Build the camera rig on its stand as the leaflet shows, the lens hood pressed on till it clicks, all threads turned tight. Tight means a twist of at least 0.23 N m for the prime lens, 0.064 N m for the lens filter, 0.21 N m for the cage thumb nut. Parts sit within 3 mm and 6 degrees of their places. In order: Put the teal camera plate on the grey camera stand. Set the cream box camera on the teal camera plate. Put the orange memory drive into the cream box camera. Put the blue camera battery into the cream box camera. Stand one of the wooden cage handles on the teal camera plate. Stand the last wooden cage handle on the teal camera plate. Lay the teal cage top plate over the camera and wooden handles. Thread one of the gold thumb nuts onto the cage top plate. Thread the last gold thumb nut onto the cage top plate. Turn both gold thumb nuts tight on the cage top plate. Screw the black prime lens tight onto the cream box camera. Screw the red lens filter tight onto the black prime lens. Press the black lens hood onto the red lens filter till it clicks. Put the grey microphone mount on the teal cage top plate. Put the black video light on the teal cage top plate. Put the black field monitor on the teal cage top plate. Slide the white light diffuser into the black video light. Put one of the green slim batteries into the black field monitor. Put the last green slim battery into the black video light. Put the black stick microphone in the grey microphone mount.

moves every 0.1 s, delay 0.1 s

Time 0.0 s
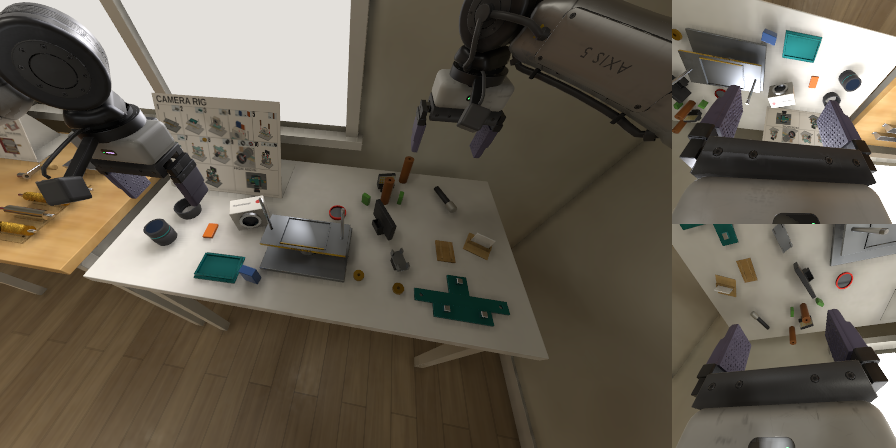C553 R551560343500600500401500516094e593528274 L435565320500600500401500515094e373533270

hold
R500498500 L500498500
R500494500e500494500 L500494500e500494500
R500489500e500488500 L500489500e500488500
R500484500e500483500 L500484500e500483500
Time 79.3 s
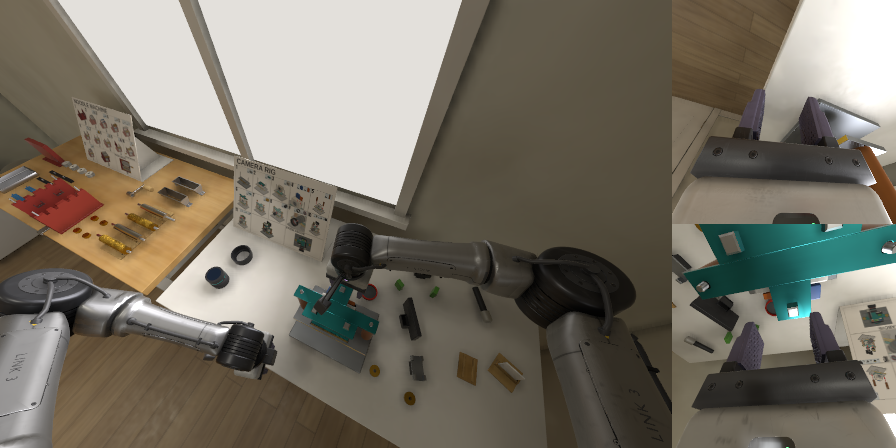C553 R513636310500600499409500542058e588581286 L457675273500600500516500599045e381596284

R550485520 L560501487
R551489520 L559501487
R551491521 L558501487e563520516
R552492521 L559501487
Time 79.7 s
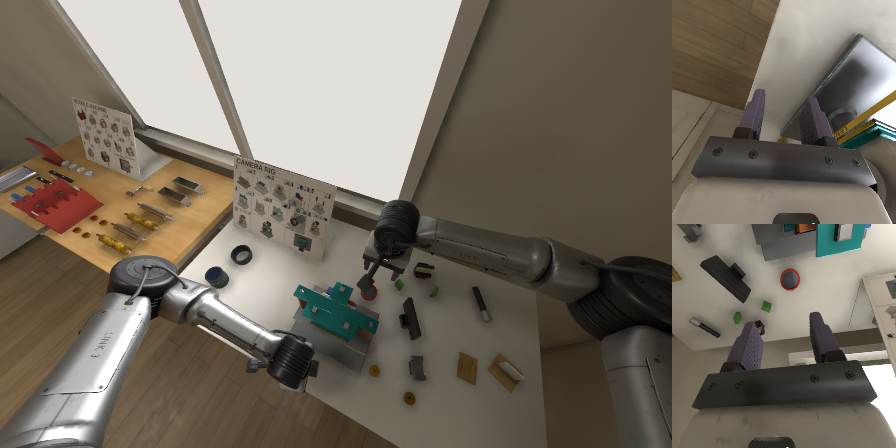C553 R534630319500600499409500542058e603576279 L484676267500600500516500599045e407607296

R552492521 L559501487
R551493520 L559501486
R549493520 L558501487
R542493517 L558501487e559509493
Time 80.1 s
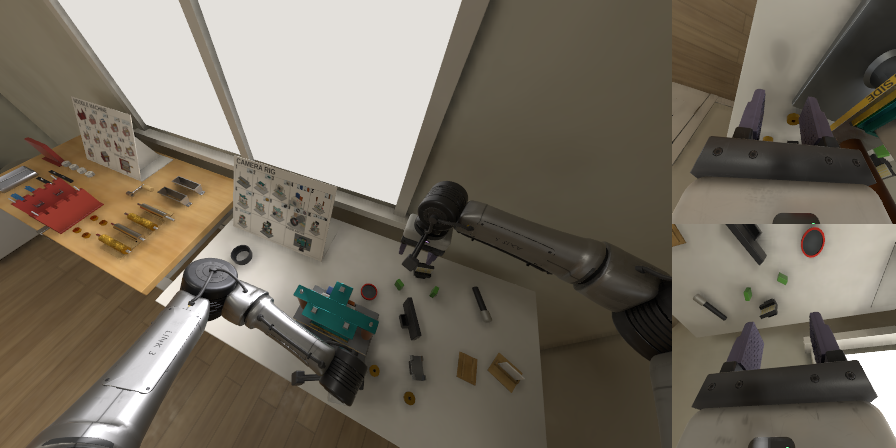C553 R557627328500600499409500542058e614574272 L510676262500600500516500599045e435615299

R531495512 L559501487e559506490
R518497507 L558503487e556506485
R507499503 L557505487e554507481
L552507488e548505480
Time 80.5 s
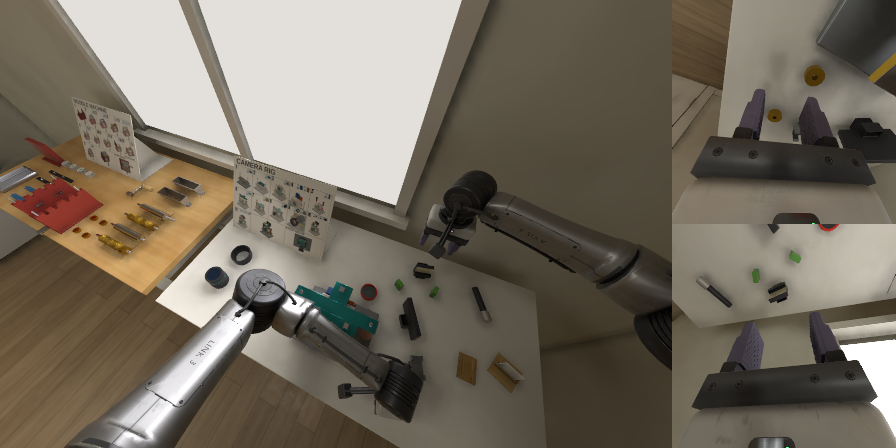C553 R569625333500600499409500542058e618573269 L536678256500600500516500599045e461618294

L544509490
R500500500501500500500 L529513494
L514516498
L504514500
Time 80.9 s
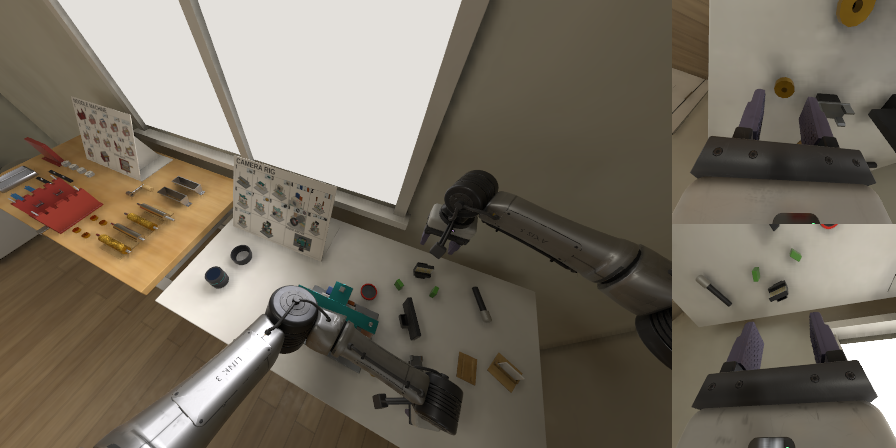C553 R569625333500600500409500542058e618573269 L552682252500600500516500599045e479621286

hold
hold
hold
hold
hold
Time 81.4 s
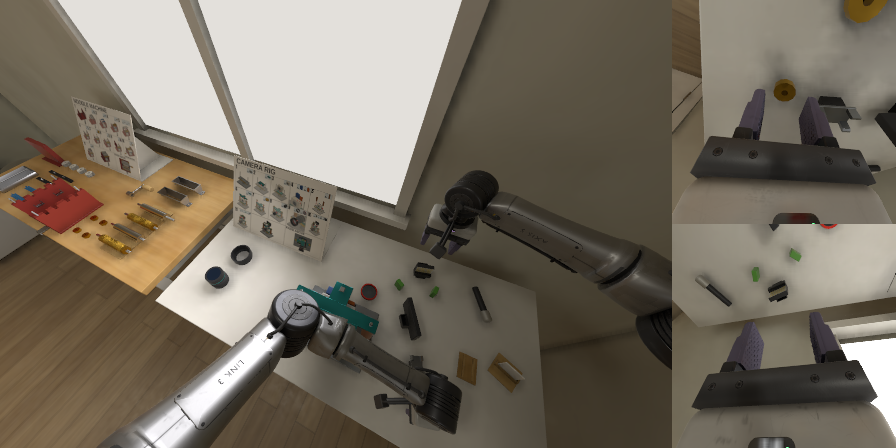C553 R569625333500600500409500542058e619573268 L553685252500600500516500599045e480622284

L499501500
hold
hold
hold
L500508500
